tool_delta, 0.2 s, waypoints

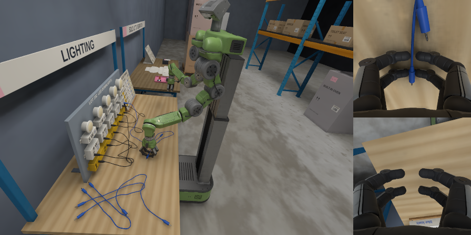R 4 718 1636, 0 100 0, -17 0 -99, 22, tips 18 -19 131, 18 19 131, -18 19 131, -18 -20 131. L -109 859 834, 0 100 0, 97 0 -24, 8, tips 19 13 130, 18 -11 130, -18 -13 131, -18 13 131. Base. Camera 1636, 5 54 84, 100 -10 0

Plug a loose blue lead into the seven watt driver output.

R500500500500500500499t500500500i500500500m500501500r500500500 L501501503500500500493t500496500i500505500m500499500r500501500 B500500500
